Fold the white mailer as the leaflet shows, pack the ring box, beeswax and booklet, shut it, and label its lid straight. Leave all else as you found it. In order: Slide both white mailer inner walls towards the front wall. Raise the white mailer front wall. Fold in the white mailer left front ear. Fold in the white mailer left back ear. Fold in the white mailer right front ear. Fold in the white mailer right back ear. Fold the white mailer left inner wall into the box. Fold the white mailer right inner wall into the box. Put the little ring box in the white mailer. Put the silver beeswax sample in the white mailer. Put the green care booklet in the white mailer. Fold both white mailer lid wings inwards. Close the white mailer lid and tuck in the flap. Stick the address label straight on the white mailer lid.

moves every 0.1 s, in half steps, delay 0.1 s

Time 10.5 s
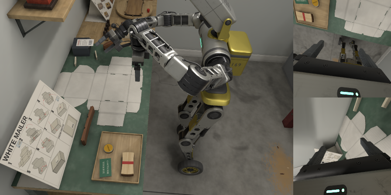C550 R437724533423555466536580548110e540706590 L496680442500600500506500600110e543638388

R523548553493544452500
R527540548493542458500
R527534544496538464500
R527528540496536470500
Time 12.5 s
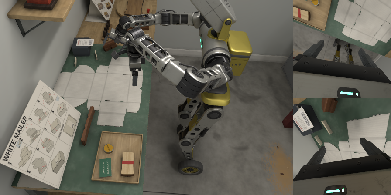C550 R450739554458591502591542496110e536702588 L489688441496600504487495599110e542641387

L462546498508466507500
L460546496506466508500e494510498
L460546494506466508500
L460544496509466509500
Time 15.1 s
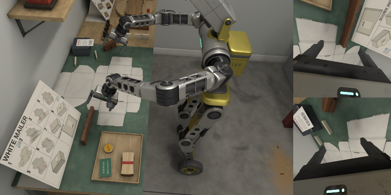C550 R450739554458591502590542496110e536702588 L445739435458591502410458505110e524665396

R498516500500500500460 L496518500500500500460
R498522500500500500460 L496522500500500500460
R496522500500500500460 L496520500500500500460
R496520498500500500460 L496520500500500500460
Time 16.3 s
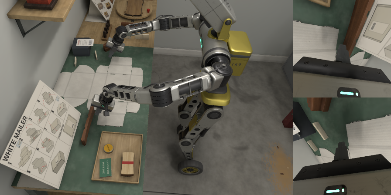C550 R444758554458591502591542495000e534707581 L439758435458591502409458504000e519675402

R484542501 L486544501
R492534500 L492534500
R500526500 L498524500
R508514500 L502512498
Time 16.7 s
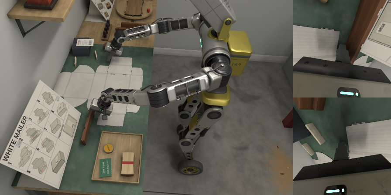C550 R441766555458591502591542495000e533709576 L436766436458591502409458504000e517682407

R514504499 L508504500
R530504498 L524504499500502500500
R548502497e529508542 L542504497
R560504498 L556504497e521488457
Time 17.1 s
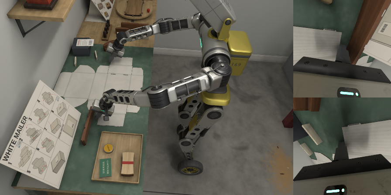C550 R445767554457590502590543495000e535711578 L439766436457590502410457505000e518682405

R560504498500502498500 L558504496e523492456
R560504496 L556504497e522500461
R558504496 L554504497e527504458
R556504499 L554504497500502498500
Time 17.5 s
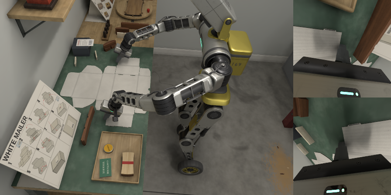C550 R458767553457590503590543495000e543713588 L451767435457590502410457505000e522680396

R556504499 L552504497
R550506497500502498500 L548508497
R540508498 L538508498e519514477
R524508499 L524510499e515514483
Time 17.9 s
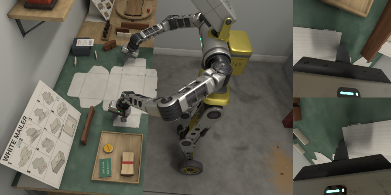C550 R468767553457590503590543494000e550714594 L460766434457590503410457506000e528680389

R514508499 L514510497e506508494
Le500502500
hold
hold
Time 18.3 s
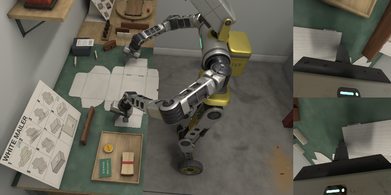C550 R470767553457590503590543494000e551715595 L462766434456590503410456506000e529682387

R498490500 L502496500
R496472502500500498508 L496482500
R510458501494502506500 L488468503500502498500
R540464502491502513517e542484539 L494462504502502496500
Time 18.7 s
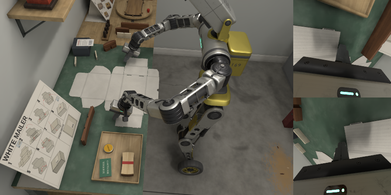C550 R470764553458591503590542494000e551714595 L462765434457590503410457506000e529681387

R568472500487502519500e567482554 L519456509507500490500
R586476499483502521510 L541452516513500481500
R594478498481504523500 L553452519515502479500
R592478498483502523510 L555450519515502479500
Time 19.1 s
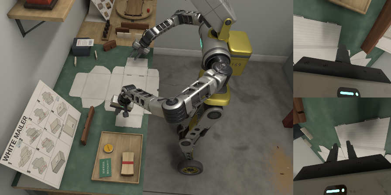C550 R486757553445583494583554487027e564710606 L467755437466594509406466504000e531676385

R588482497483500523500 L557454519513502479500
R582488495485496523506 L559458518513502479500
R568502492489486523500 L563472522513504481500
R552512491493478522506e561470514 L570486524511504483500
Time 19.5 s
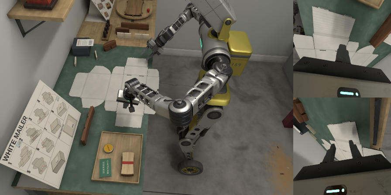C550 R504754552431571484573566481043e583702616 L480745441481596519402480503000e536673380

R539518490495478518500e558492504 L563494522509504487500
R535518490497480516500e556504499 L555494519507502490500
R534516492497480516507e558510492 L553496519507502490500
R538518492497480518500e563514488 L557496521507502490500
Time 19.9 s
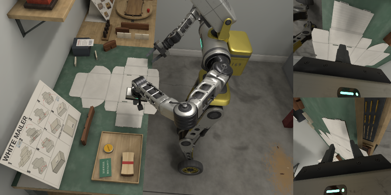C550 R513757550426560471565575490056e596698618 L493743445490596526401489505000e541673376

R540522494497480518500e573518484 L561494522509502487500
R525544490497486512500e558546470 L565492522509504487500
R501568486498494504500e536576460 L565492522509504487500
R489558485e514566465 L547494515507502490500
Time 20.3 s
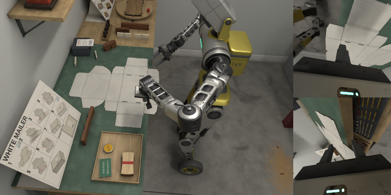C550 R519762548424552461558582495056e609703614 L505742449498595531400496506000e544673374

R494530492e505532482 L522498507
hold
R502502500
hold
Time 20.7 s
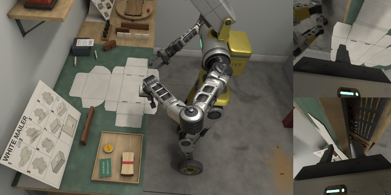C550 R517770547424551460557582496056e611713609 L511741452502594534400500507000e546674372

hold
R502500462e505532478
R503500424e509564453
R500500406e504576440 L500500500
R496500406e494572438
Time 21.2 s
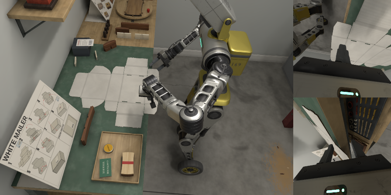C550 R518770539424551460557582495056e613719604 L511741452502594534400500507000e546674373

R492500408e488568435
R492500408e486564431
R494500408e485558427
R495498414500498500483
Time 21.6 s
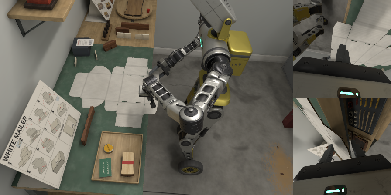C550 R516770518424551460557582495056e611734590 L511741452502594534400500507000e546674373

R497488446
R501480482500500500467
R500476500
R502480502500500498490
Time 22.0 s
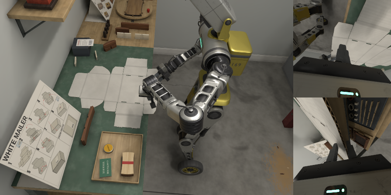C550 R516767506424551460557582496024e609741580 L511741452502594534400500507000e546674373

R500476500500500498490
R500478500500500498492
R500486500
R502496500500500498497
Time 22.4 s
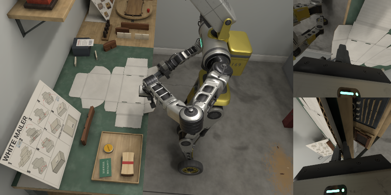C550 R516762506424551460557582496008e608741580 L511741452502594534400500507000e546674373

hold
hold
hold
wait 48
R498500502500500496500
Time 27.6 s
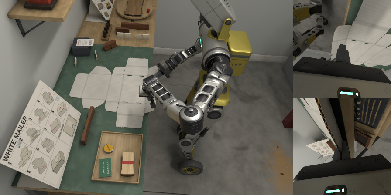C550 R516761506423550460556582496003e608741580 L511741452502594534400500507000e546674373

R494498502499500482500
R492494500498500468500e437504514
R490492501498500462500
R492494500498500462500
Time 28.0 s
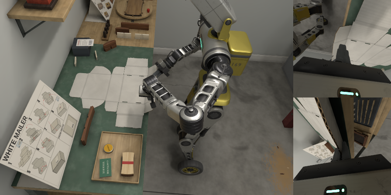C550 R515760507431560459568573495003e602741581 L511741452502594534400500507000e546674373

R492494500498500462500
R490494499498500460500
R490494499498500460500
R490496501498500462500e433498486
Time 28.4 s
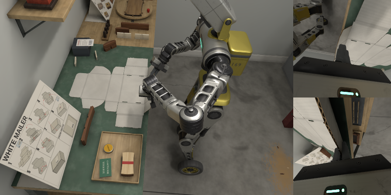C550 R513759507450576458585552494003e587742580 L511741452502594534400500507000e546674373

R490498501498500462500
R488498501498500462500
R488498501498500462500
R488498501496500462500
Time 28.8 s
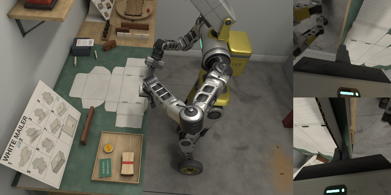C550 R510758507473586457596527494003e574742576 L511741452502594534400500507000e546674373

R488498501496502462500
R490500501498502466500
R494500500499500478500
R496500500
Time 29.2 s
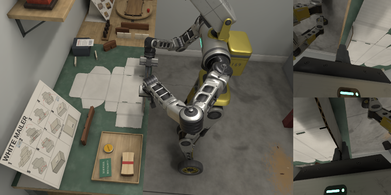C550 R508758507495589455600502493003e564740571 L511741452502594534400500507000e546674373

hold
hold
hold
R500502500500500498500 L504528500
L508556502500500502500
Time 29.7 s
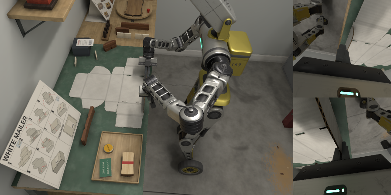C550 R508757507496589455600501493003e562740570 L511741452502594534400500507000e546674373

L506570500e488516507
L496566498
L472542494
L451516493
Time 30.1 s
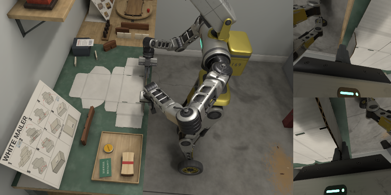C550 R508758507496589455600501493003e562740570 L512754452501594534400499507000e544677374

L442500504
L443498516
L450498529
L458498541
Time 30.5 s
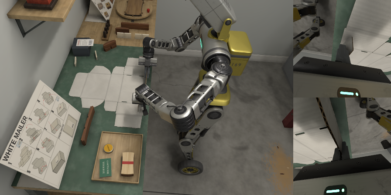C550 R507758507496589455600501493003e562740570 L502757452502594534400499507000e538679378

L473498552
L485500557
L502500558e468494536
L518500557
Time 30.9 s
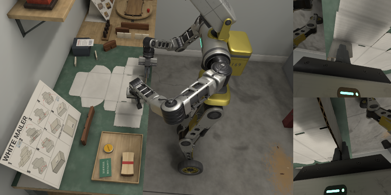C550 R507758507496589455600501492003e562740570 L495756461502594534400499507000e530679387

L531500550
L540500540
L529500522
L508496504
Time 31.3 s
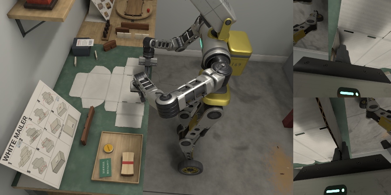C550 R508758507496589455600501493003e562740570 L500756473501594534400499507000e525679392

L478476475502500500500
L457450451504500500500
L460432436510500499500
R500498500 L474430433516500499500
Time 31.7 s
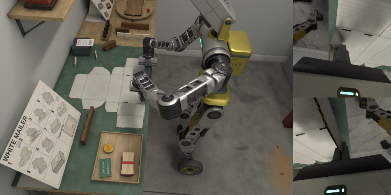C550 R508758507497589455600501494003e562740570 L497751469501594535400499507000e528677389

R500490500498502496500 L462452436516500499500
R498482500498502494500 L440482442512500497500
R496478502498500492500 L427498446508500498500
R496476502496500492500 L423500449508500500500
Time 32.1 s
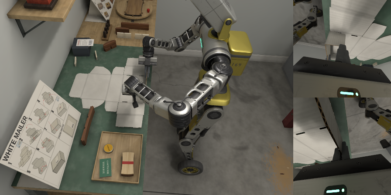C550 R508756507498589454600499493003e561739570 L488741455502589545400499506000e536676380

R498474500496502492500e479484509 L425508453508500500500e481510519
R496472500496502492500e473476522 L425520460510500499500
R494468502496500492500e471472524 L426534470510500499500
R494466502496500492500e471472520 L424544477508500500500
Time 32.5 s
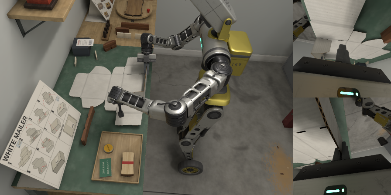C550 R507751507502588453600494493003e556736572 L474742446503586550400500506000e532679384

R494468500495500490500e475478512 L427546478506500500500
R494472500495500490500e479480509 L433544480506500502500
R496480500e485482511 L455528487504500502500
R498490500498500498500e493486512 L480512493
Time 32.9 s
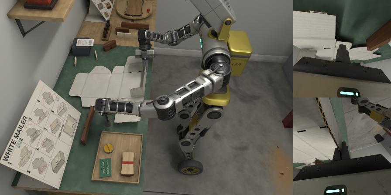C550 R506744508507586450599488493003e551731575 L458751441504583556400501507000e523688397

Re496494508 L494502496500498500500
R502500500
hold
hold
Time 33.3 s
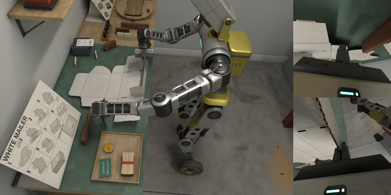C550 R505742508508586449599487493003e550729577 L454753440504582557400500507000e521690401

L503522514
L506546528
L510558533
L508546532
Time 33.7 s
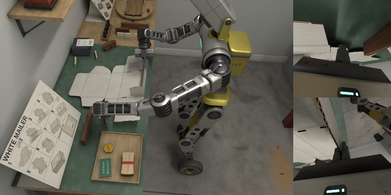C550 R505742508508586449599487493003e550729577 L455758443504582557400500506000e521692403

R500502500 L502508530498500502500
R502508500500500500500 L496466530496500500500
R506522498502500504500 L496450534492500500500
R508534498502498508500 L501458546486500501500
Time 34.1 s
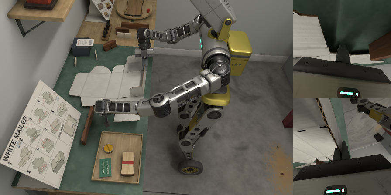C550 R505743508508586450599487493003e550729577 L455760449503583556400500506000e520693404

R508544498505498510500 L505474554486500501500e487464513
R508546498505498510500 L508488558486500501500
R508542498505498510500 L508502558486500501500
R506534498502498508500 L508512562488500501500
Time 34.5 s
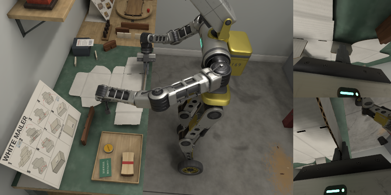C550 R507751508501588453600495492003e555732578 L456754460503588547400500506000e518686406

R504526498502498504500 L508524558488500501500
R502518498500498502500 L505532552486500501500
L503544542488500501500
R500504500 L502550532490500501500
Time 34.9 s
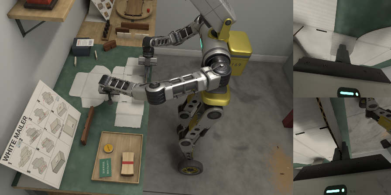C550 R508757507497589455600500493003e558734579 L457759472502592538400500506000e515686415

L501536516
L500508504
L499476490
L499446478e502460470
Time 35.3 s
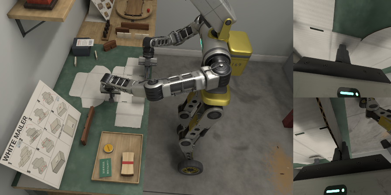C550 R508758507497589455600500493003e558734579 L457765476502594534400500506000e514689421

L496436460
L497442448
L501444448
R500498498 L507442449
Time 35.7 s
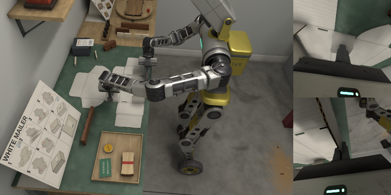C550 R508758507497589454600500493003e558734579 L457753468502594534400500506000e515681413

R500488500498500496500 L520454433506500500500
R498476500498500492500 L531470412514500499500
R496470500498500492500e488496497 L538478401518500499500e554496406
R496470500496500492500e484492497 L540480401518502497500e557496416
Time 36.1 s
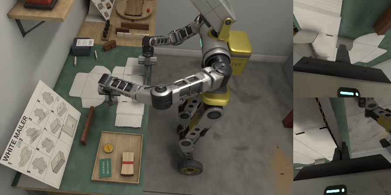C550 R507755507499589454600497493003e557733578 L461743454502592539400499506000e521677398

R496472502496500492500 L538484403516502497500
R496472502496500492500 L536496404516500499500
R496470500496500492500 L534518406514500499500
R496470500496500492500 L534538408510500499500
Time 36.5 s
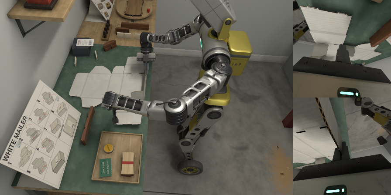C550 R507749508503587452599492493003e554731578 L469740433503587550400499506000e534678382

R494472500498500492500 L535546410510500497500
R494474500498500492500 L533548416510500497500
R496482500 L526548462
L519548513e500508500
